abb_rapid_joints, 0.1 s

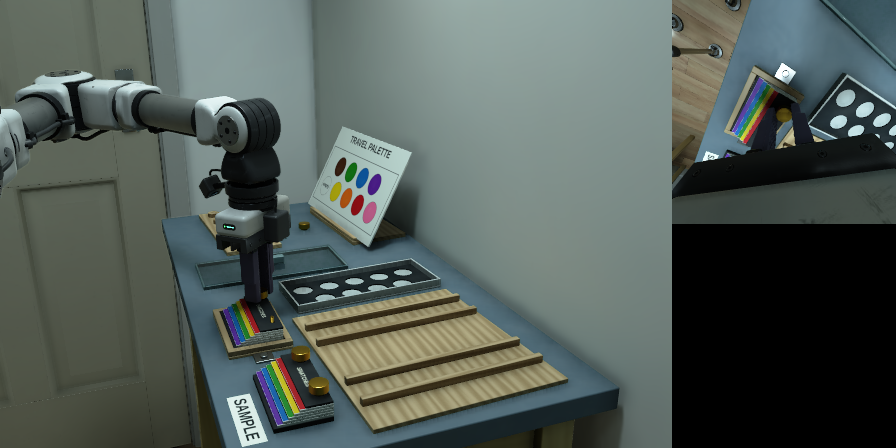R joints -79 94 89 134 86 88 168, 578 72 44, 0 0 -100, 67 74 0, 21. Torso joints 571. Base. Camera 460 -749 407, 26 91 -31, 96 -28 -2
MoveAbsJ [-79.3,94.0,88.9,134.1,86.4,87.8,167.6], vmax, fine, tool0;
g_MoveTo 21.0;
Set_torso [571.5];
Set_base [0.0,0.0,0.0];

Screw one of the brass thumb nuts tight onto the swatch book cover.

g_MoveTo 36.0;
